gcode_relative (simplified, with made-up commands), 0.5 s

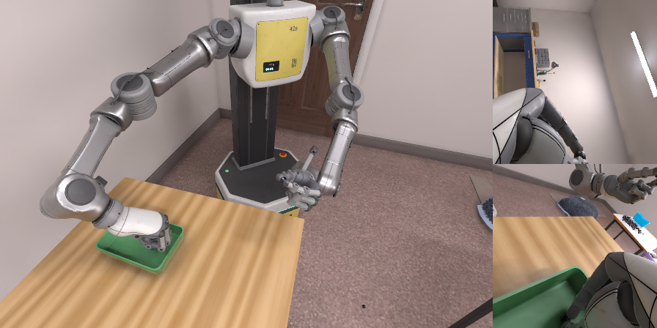R 606 -603 717, 3 -1 -100, 28 96 0, 0, tips 17 39 133, 18 60 134, 7 47 74, -11 45 66. L 700 -312 904, 6 -79 62, -100 -7 0, 1, tips 16 -38 134, 18 -60 134, 7 -49 68, -11 -47 60. Camera 1016 -536 1273, -70 30 -64, 40 92 -1

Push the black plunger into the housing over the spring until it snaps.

T2 G91 G1 X0.0 Y0.0 Z0.0 A0.0 B0.0 C0.0 S0.0
